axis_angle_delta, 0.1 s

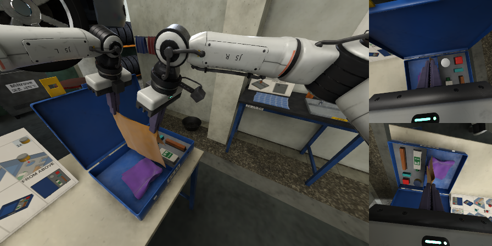R 493 47 299, 23 29 -93, -78 62 0, 3. L 631 217 299, 24 29 -93, 78 -63 0, 3. Base. Camera 156 -12 560, 80 -11 -59, -13 -99 0

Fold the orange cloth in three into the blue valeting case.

right position: 0.0 0.0 0.0; gripper: 0.4
left position: 0.0 0.0 0.0; gripper: 0.4
base: 0.0 0.0 0.0
